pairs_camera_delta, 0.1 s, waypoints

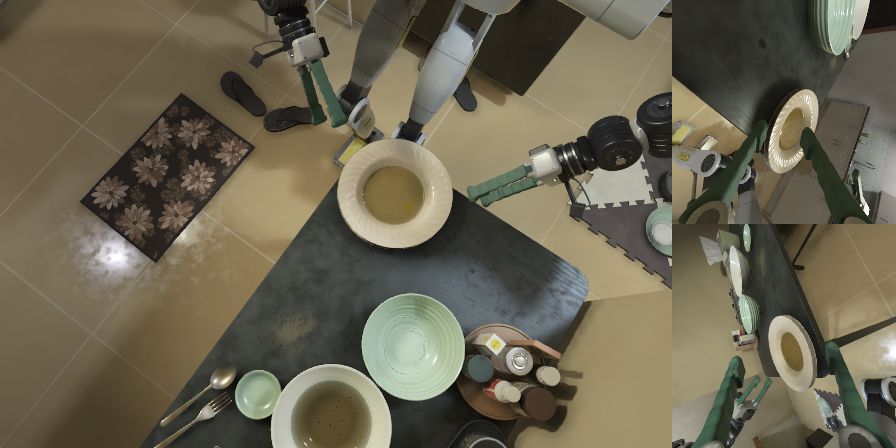R -16 -215 938, 34 88 34, -31 -23 92, 124. L 303 -59 949, -76 34 56, -62 -11 -77, 53. Camera 1000, 1 -24 -97

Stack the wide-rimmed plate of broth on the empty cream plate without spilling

R: position x=+0 y=+0 z=+1 rotation rx=-0.7 ry=-0.4 rz=+0.0 | L: position x=+8 y=-4 z=-32 rotation rx=-0.7 ry=-1.0 rz=-0.1 grip=+54
